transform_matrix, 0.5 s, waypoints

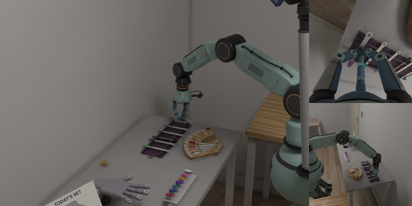R 582 -246 826, -1 5 -100, -3 100 5, 1, tips 0 -9 147, 6 5 147, -6 5 147. Base. Camera -230 1511 1753, 44 -80 -40, -88 -47 -3
matrix: -0.999 -0.035 -0.008 0.582 -0.035 0.998 0.048 -0.246 0.006 0.049 -0.999 0.826; gripper: 0.001; thumb: 0.000 -0.009 0.147; index: 0.006 0.005 0.147; middle: -0.006 0.005 0.147
base: 0.000 0.000 0.000

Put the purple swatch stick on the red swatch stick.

matrix: -0.999 -0.043 -0.008 0.501 -0.044 0.999 0.031 -0.177 0.007 0.032 -0.999 0.859; gripper: 0.000; thumb: 0.000 -0.002 0.143; index: -0.001 -0.001 0.142; middle: 0.003 -0.001 0.142
